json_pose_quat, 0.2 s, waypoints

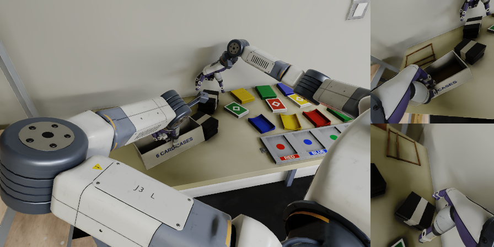R 742 -323 85, 0 0 -100, 86 52 0, 96, tips 15 -12 123, 24 106 124, 7 106 125, -10 40 66, -22 40 59. L 542 47 128, -10 -12 -99, -99 13 9, 0, tips 14 -39 124, 22 -50 126, 6 -52 124, -10 -43 56, -22 -42 51. Base. Camera 69 378 671, 60 -49 -63, -65 -76 -3
{"right": {"position": [0.742, -0.323, 0.085], "rotation": [0.000, 0.492, 0.871, 0.001], "gripper": 0.096, "thumb": [0.015, -0.012, 0.123], "index": [0.024, 0.106, 0.124], "middle": [0.007, 0.106, 0.125], "ring": [-0.010, 0.040, 0.066], "little": [-0.022, 0.040, 0.059]}, "left": {"position": [0.542, 0.047, 0.128], "rotation": [0.078, 0.659, -0.748, 0.011], "gripper": 0.000, "thumb": [0.014, -0.039, 0.124], "index": [0.022, -0.050, 0.126], "middle": [0.006, -0.052, 0.124], "ring": [-0.010, -0.043, 0.056], "little": [-0.022, -0.042, 0.051]}, "base": [0.000, 0.000, 0.000]}

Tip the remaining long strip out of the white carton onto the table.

{"right": {"rotation": [0.000, 0.492, 0.871, 0.002], "little": [-0.021, 0.040, 0.059]}, "left": {"position": [0.521, 0.017, 0.132], "rotation": [0.147, 0.699, -0.699, -0.002], "thumb": [0.018, -0.060, 0.115], "index": [0.020, -0.038, 0.120], "middle": [0.005, -0.043, 0.119], "ring": [-0.010, -0.043, 0.055], "little": [-0.021, -0.041, 0.051]}}
